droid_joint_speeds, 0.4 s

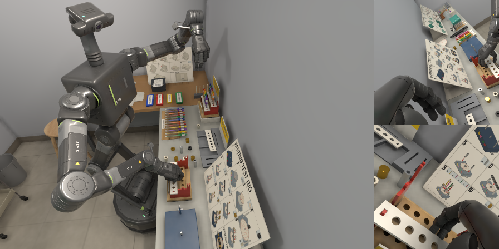R joints 68 59 -112 124 12 -48 81, 360 -189 75, 2 2 -100, 94 33 2, 32, tips 15 24 124, 24 70 125, 6 70 125, -10 42 56, -22 42 51. L joints 84 58 -45 106 108 -91 -7, 397 219 488, 0 -5 -100, -48 88 -4, 13, tips 15 -33 125, 23 -61 126, 6 -61 125, -10 -40 66, -21 -39 60. Torso joints 385. Base. Camera 599 -689 928, -21 71 -67, 97 25 -4

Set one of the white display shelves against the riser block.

[-0.05, -0.02, 0.01, -0.05, -0.04, 0.02, 0.02, 0.85, 0.000, 0.000, 0.000, 0.000, 0.000, 0.000, 0.000, 0.000, 0.000, 0.000, 0.000, 0.000, 0.000, 0.000, 0.000, 0.00, 0.00, 0.00, 0.00, 0.00, 0.00, 0.00, 0.86, 0.000, 0.000, 0.000, 0.000, 0.000, 0.000, 0.000, 0.000, 0.000, 0.000, 0.000, 0.000, 0.000, 0.000, 0.000, 0.000, 0.000, 0.000, 0.000]
